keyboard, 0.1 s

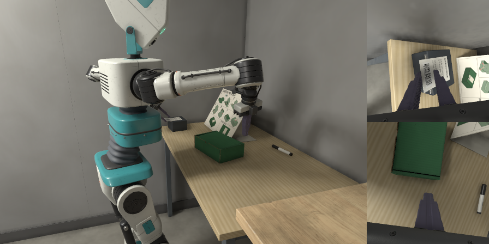R 290 400 1101, 2 97 25, 87 -14 47, 0. L -128 472 1633, 59 70 40, 67 -71 24, 28. Base. Camera 1342, -1 29 96, 100 2 0

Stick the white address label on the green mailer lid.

L> r4 x15
